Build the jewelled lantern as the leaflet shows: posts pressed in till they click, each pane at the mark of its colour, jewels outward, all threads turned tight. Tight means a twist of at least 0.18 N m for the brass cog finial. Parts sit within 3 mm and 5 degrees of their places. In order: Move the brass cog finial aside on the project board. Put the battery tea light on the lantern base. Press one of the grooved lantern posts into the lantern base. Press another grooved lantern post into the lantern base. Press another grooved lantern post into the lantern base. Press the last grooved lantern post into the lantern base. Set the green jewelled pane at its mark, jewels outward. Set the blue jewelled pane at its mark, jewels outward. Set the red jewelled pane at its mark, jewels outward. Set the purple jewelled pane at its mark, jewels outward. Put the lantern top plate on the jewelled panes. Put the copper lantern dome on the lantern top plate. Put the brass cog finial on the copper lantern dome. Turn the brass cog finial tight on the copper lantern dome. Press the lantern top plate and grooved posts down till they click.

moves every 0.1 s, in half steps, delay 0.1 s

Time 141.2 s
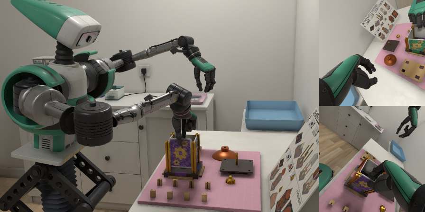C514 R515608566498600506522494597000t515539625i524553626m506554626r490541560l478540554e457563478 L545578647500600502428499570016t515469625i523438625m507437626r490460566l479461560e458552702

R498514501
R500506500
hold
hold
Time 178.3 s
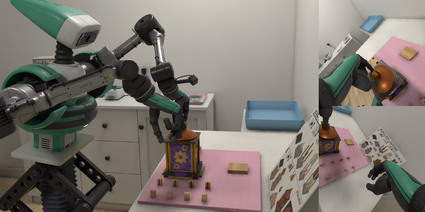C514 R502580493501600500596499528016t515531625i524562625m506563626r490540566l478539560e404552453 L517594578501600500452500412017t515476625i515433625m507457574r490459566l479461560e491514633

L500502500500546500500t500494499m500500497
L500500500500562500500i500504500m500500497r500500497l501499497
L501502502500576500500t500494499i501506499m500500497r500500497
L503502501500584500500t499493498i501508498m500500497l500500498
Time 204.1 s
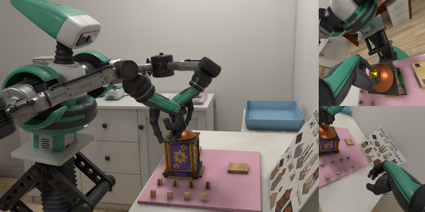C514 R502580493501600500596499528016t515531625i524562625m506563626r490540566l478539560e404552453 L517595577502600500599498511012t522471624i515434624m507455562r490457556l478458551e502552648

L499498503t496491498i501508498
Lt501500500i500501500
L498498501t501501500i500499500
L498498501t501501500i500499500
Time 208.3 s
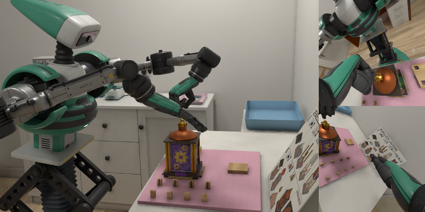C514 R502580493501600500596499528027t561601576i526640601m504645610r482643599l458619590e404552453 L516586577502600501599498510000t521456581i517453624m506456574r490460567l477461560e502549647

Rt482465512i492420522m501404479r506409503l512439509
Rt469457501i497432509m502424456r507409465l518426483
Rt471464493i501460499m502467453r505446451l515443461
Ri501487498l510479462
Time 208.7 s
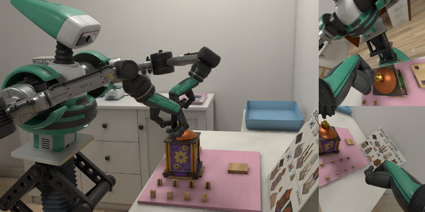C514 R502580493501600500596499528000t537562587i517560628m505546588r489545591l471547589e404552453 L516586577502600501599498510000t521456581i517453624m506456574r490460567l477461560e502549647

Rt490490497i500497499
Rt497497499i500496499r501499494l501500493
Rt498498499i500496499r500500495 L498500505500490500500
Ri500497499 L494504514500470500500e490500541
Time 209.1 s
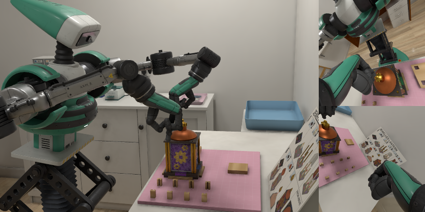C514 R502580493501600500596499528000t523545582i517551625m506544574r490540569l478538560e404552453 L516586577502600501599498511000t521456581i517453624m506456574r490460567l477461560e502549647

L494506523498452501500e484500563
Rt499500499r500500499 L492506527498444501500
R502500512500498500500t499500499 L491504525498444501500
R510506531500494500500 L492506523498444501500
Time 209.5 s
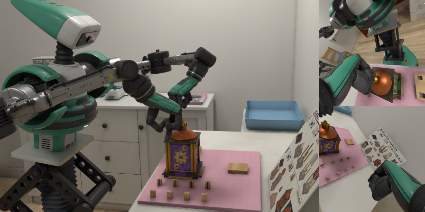C514 R502580493501600500596499528000t522544581i517548625m506544574r490540566l478538560e404552453 L515587582502600501590498543000t521456581i517453624m506456574r490460567l477461560e499550658

R520512559500486500500 L493506522498444501500
R530516586501478502500 L493506522498444501500e462498565
R536518601501472502500 L494506523498444501500
R537520605500468500500 L494504523498444501500
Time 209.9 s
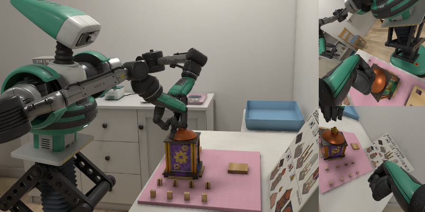C514 R507582507500600501592500539000t521545580i517548625m506544574r490540566l478538560e412552454 L513589586501600501566499576000t521456581i517453624m506456574r490460567l477461560e493551672

R535520604501468497500 L493506522500444500500
R535518604501468497500e584498530 L492506520500444500500
R535518604502468499500e585498536 L492506520497444499500
R537518605500470500500e587500544 L492506523497444499500
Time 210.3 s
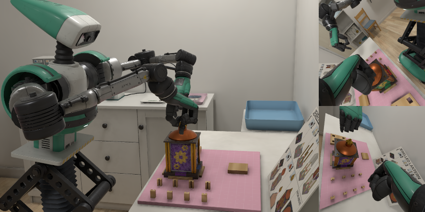C514 R515587529500600501580499560000t521545580i517548625m506544574r490540566l478538560e430552459 L512590591501600501530499595000t521456581i517453624m506456574r490460567l477461560e484551684

R536520606500476500500e584504551 L492506523500444500500
R536518606501484497500e576502554 L492508523500444500500
R532530599501492497500 L489522513500448500500
R528546587 L487538498500458500500
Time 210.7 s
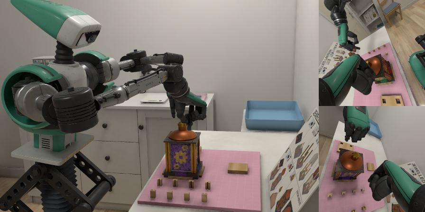C514 R523591551500600501570499571000t521545580i517548625m506544574r490540566l478538560e448552469 L511592595501600500490500599000t521456581i517453624m506456574r490460567l477461560e474552693

R520556564 L489548488500472500500
R512556535 L494550485
R505540513 L497538490
R501518502 L497518495
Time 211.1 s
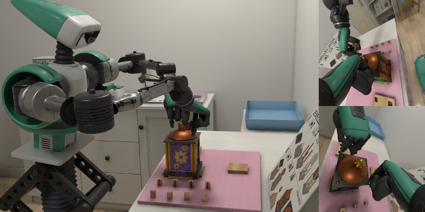C514 R526602562500600501570499572000t521545580i517548625m506544574r490540566l478538560e458556478 L509602593501600501473500596000t521456581i517453624m506456574r490460567l477461560e472554694

hold
hold
hold
R499502498 L501502502498498501500
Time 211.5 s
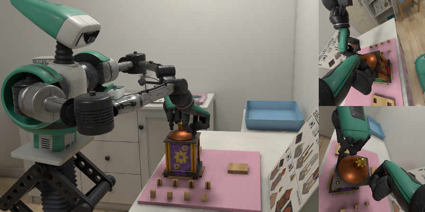C514 R526603562501600501570499571000t521545580i517548625m506544574r490540566l478538560e458557478 L509603593501600501473500596000t521456581i517453624m506456574r490460567l477461560e472554694

R499506498 L503508501
R496508497 L502510499498500501500
R496510497499498498500 L500510500498500501500
R499510498 L500512500
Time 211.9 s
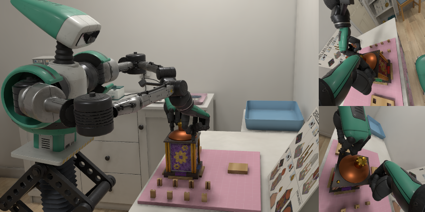C514 R526604562501600501570499571000t521545580i517548625m506544574r490540566l478538560e457558478 L509605593501600499473501596000t521456581i517453624m506456574r490460567l477461560e472555694

R500512500i500499500 L500514500
R500516500 L499518503
R502522499i500501500 L499524503
R501526497i499503501e500502500 L499528503
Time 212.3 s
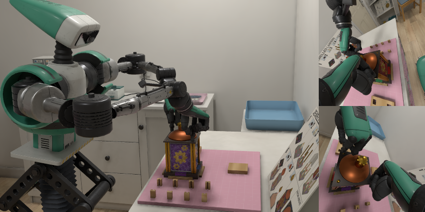C514 R526605562502600501569497572000t521544580i518545623m506544574r490540566l478538560e457558478 L509605593501600498472502596000t521456580i518455624m506456574r490460567l477461560e472555694

R502500499i499502501 L503502501501500502500
R501500497499500503500 L502500504
Ri499504501 Li499496501
hold
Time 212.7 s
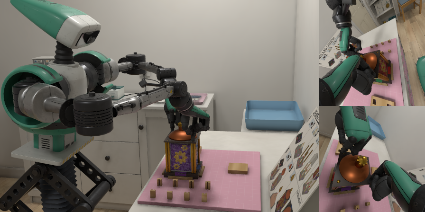C514 R526605562501600502569498572000t521544580i518545624m506544574r490540566l478538560e457558478 L509605593501600498472502596000t521456580i517454624m506456574r490460567l477461560e471555694

hold
Ri499504502
R499498498i499505502 L501496502i499496501
R494482497498500501500i499504501 L504478503
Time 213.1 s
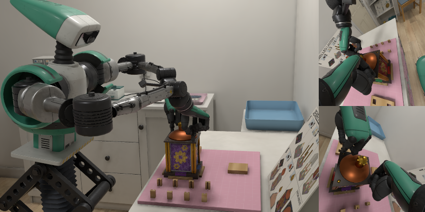C514 R526604562502600502569498572000t521544580i517547624m506544574r490540566l478538560e457558478 L509605593501600498472502596000t521456580i517454624m506456574r490460567l477461560e471555695

R482464496i500501500 L517462502503502501500i499497501
R446464492498502501500i500498499 L553464506i500498501
R415478493i501497499 L583478503
R404496515i500498500 L593496480i500501500
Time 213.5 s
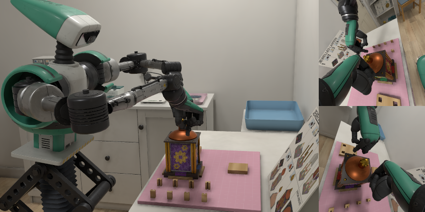C514 R519599561501600500570499571000t521544580i517549625m506544574r490540566l478538560e455555475 L517599594500600499473501596000t521456580i517452625m506456574r490460567l477461560e473554693

R413510537 L583510460i500501500e561496445
R443528537 L555526464502500499500
R473534521 L528532481
R490522510 L508524494
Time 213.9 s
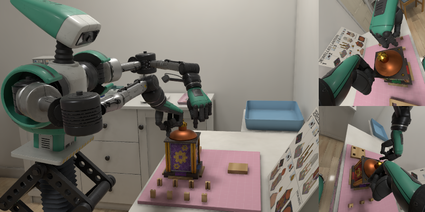C514 R504602567501600500570499571000t521544580i517548625m506544574r490540566l478538560e451555472 L531602588499600501474499596000t521456580i517453624m506456574r490460567l477461560e484553684

hold
R498500501
hold
L500502500
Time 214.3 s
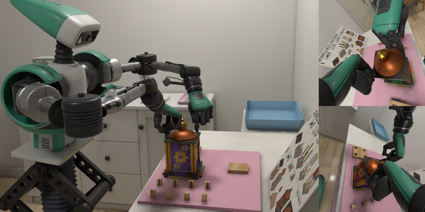C514 R503604567501600500570499571000t521544580i517548625m506544574r490540566l478538560e452557472 L532604587500600500473500596000t521456580i517452624m506456574r490460567l477461560e485554683

R503502501501500502500 L504504498
R503506501501498502500 L505508497498500501500
R501508502 L504510498
R500510500 L500512500
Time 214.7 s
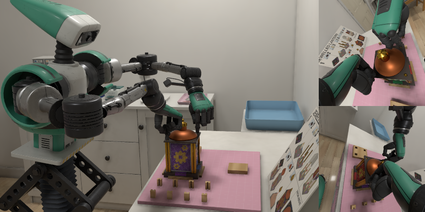C514 R504604568500600501569499572000t521544580i517547624m506544574r490540566l478538560e452557472 L532605587500600500473500596000t521456580i517453624m506456574r490460567l477461560e485555683

R500514500 L498516501
R499518498i500501500 L499520503
R499522498 L501524502
R499528498i500501500 L501530502i499495502
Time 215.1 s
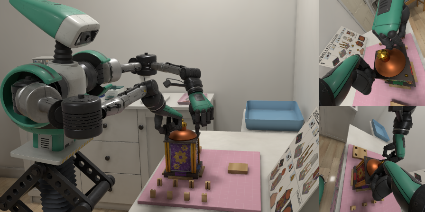C514 R504605568501600501569498572000t521544580i518545624m506544574r490540566l478538560e452558473 L532605586501600499473502596000t521456580i518456623m506456574r490460567l477461560e485555683

R504502500500500500500i500501501 L504502500500500500500
Ri499503501 Li498492503
Li499493502
Ri500501501
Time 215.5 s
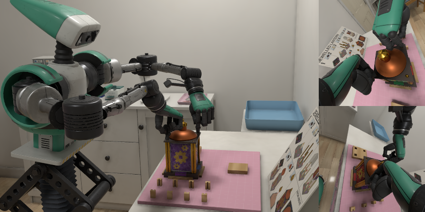C514 R504605568501600502569498572000t521544580i518545623m506544574r490540566l478538560e452558473 L533605586500600498473502596000t521456580i518454624m506456574r490460567l477461560e485556683

Ri500502501 Li499495502
Ri499503501 Li499493502
Ri500501501
R501492497 L501494502
R499476494i500502501 L500480504i498492502
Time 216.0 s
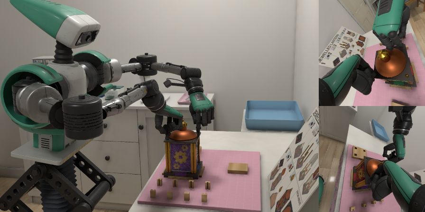C514 R504605568501600502569498572000t521544580i518546624m506544574r490540566l478538560e452558473 L533604586501600498473502596000t521456580i517452624m506456574r490460567l477461560e485555683

R491454480i499502501 L503456519i499499501
R483436459 L505436543i500501500
R473432440 L504432568i501504499
R467436425499500503500i500499500e433474454 L506438583501500502500i501505499
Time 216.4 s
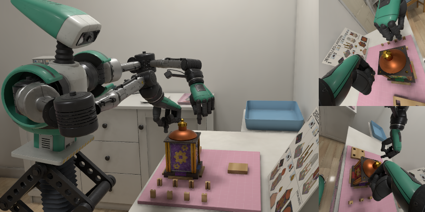C514 R502595562502600502569498572000t521544580i517548625m506544574r490540566l478538560e448555469 L534595592501600498473502596000t521456580i516447626m506456574r490460567l477461560e483554685

R465442417e420476452 L507444589504500503500
R466444414 L509446590504500503500i500503499
R470454426 L509456577
R477466444 L507466560
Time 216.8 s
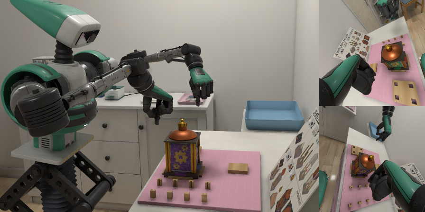C514 R494583545501600501570498572000t521544580i517547624m506544574r490540566l478538560e432550460 L535583611500600499473501596000t521456580i517452624m506456574r490460567l477461560e475552692

R488480468 L504480537
R495490487
hold
R502500499498500501500 L502500499501500502500
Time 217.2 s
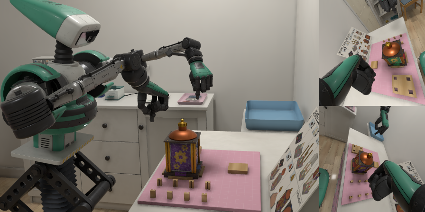C514 R492579540501600501569499572000t521544580i517547624m506544574r490540566l478538560e425550457 L536580617500600500473500596000t521456580i517452624m506456574r490460567l477461560e471551694

hold
hold
Lt500500504i499495502m500500502
Lt499504522i499479504m499499515r500501507l501501502
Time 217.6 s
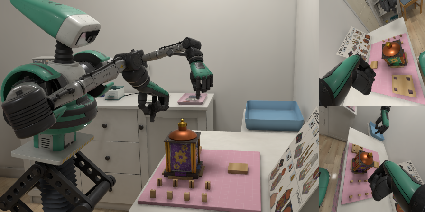C514 R492579539500600500569499572000t521544580i517547624m506544574r490540566l478538560e425550457 L536580617499600500473500596000t521456581i517452624m506456574r490460567l477461560e472551694

Lt496524541i500460504m498481539r499495531l501502519
Lt495548538i502454500m498457547r498464553l498484542
Lt495551520i503467497m499447533r498436545l494449544
Lt498532504i504479495m500460512r499440522l494438524
